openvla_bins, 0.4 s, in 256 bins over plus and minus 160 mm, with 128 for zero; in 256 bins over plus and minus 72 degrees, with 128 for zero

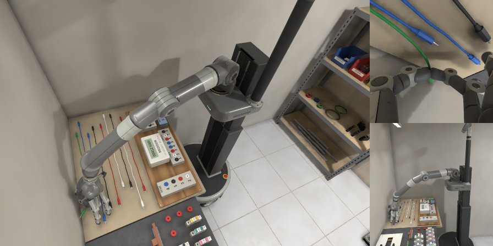R -467 402 980, -26 87 43, 88 39 -27, 0, tips 0 -13 158, 30 99 174, 0 6 161, -30 94 176. Base. Camera 1952, 11 -64 -76

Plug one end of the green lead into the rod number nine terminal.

150 118 130 129 122 116 0 128 131 126 128 126 129 128 122 124 128 129 128 128 128 128
